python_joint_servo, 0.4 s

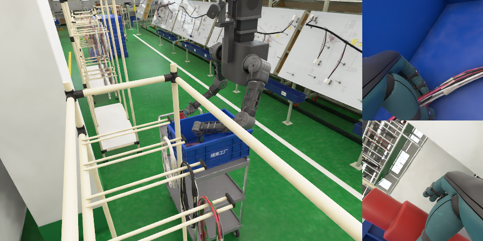R joints -22 15 4 77 138 -53 -44, 379 -225 1010, 29 96 1, 96 -29 0, 96, tips 15 -12 123, 21 106 124, 4 106 125, -13 107 122. L joints 27 23 -73 79 69 -60 -80, 318 20 895, 5 7 -100, 54 84 9, 19, tips 15 -25 125, 21 -58 124, 4 -60 125, -13 -59 122. Torso joints 641. Base. Camera 981 1345 1972, -31 -81 -50, -92 39 -5
right.servo_j([-0.389, 0.257, 0.063, 1.347, 2.416, -0.933, -0.765])
right.gripper.move(0.096)
right.move_thumb(0.015, -0.012, 0.123)
right.move_index(0.021, 0.106, 0.124)
right.move_middle(0.004, 0.106, 0.125)
right.move_ring(-0.013, 0.107, 0.122)
left.servo_j([0.475, 0.400, -1.271, 1.387, 1.198, -1.042, -1.389])
left.gripper.move(0.019)
left.move_thumb(0.015, -0.025, 0.125)
left.move_index(0.021, -0.058, 0.124)
left.move_middle(0.004, -0.060, 0.125)
left.move_ring(-0.013, -0.059, 0.122)
torso.move(0.641)
base.move(0.000, 0.000, 0.000)

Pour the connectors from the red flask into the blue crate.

right.servo_j([-0.310, 0.186, 0.003, 1.253, 2.401, -0.906, -0.838])
left.servo_j([0.473, 0.401, -1.272, 1.387, 1.195, -1.039, -1.389])
left.gripper.move(0.045)
left.move_thumb(0.015, -0.020, 0.124)
left.move_index(0.021, -0.082, 0.125)
left.move_middle(0.004, -0.079, 0.125)
left.move_ring(-0.013, -0.073, 0.122)
